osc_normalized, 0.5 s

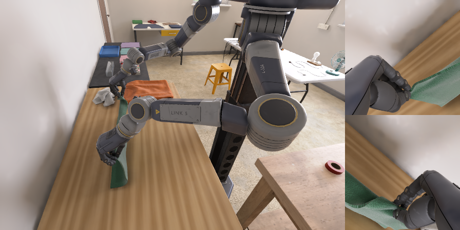R 553 -174 1010, 1 0 -100, 100 9 1, 3, tips 15 33 125, 23 50 125, 5 51 126, -13 48 123, -28 49 109. L 550 272 1037, 1 0 -100, -100 10 -1, 0, tips 17 -40 123, 21 -50 126, 4 -46 125, -13 -47 122, -27 -49 109. Base. Camera 448 661 1507, -19 -76 -62, -98 22 4

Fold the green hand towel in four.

[-0.279, 0.008, -0.181, -0.005, 0.071, -0.002, 1.00, 0.000, 0.000, 0.000, 0.000, 0.000, 0.000, 0.000, 0.000, 0.000, 0.000, 0.000, 0.000, 0.000, 0.000, 0.000, -0.311, 0.007, -0.203, 0.001, 0.073, 0.000, 1.00, 0.000, 0.000, 0.000, 0.000, 0.000, 0.000, 0.000, 0.000, 0.000, 0.000, 0.000, 0.000, 0.000, 0.000, 0.000, 0.000, 0.000, 0.000]
